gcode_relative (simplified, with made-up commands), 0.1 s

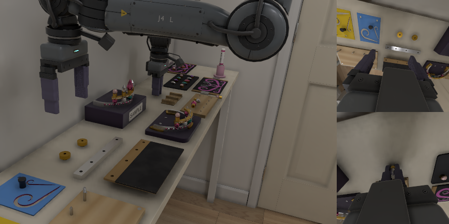R 428 -295 837, 1 0 -100, 0 -100 0, 14. L 426 269 991, 0 0 -100, 0 -100 0, 94. Base. Camera 29 817 1247, 27 -88 -38, -94 -33 8

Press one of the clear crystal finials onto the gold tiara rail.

T1 G91 G1 X-3.1 Y3.9 Z5.9 A0.0 B0.0 C0.5 S0.1
